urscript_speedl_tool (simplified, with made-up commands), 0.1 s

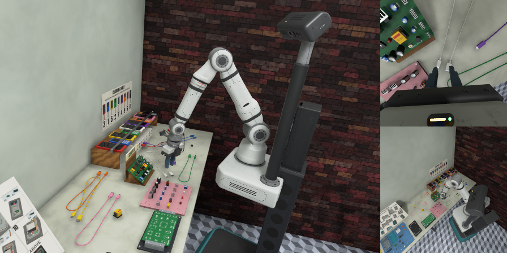R -30 681 1147, -8 99 6, 59 0 81, 28. Base. Camera 1549, 4 37 93, 99 -12 0

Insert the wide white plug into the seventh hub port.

speedl(in_tool([0.012, 0.005, 0.003, 0.11, -0.11, -1.38]), a=5)
rq_move(190)
set_base([0.000, 0.000, 0.00])
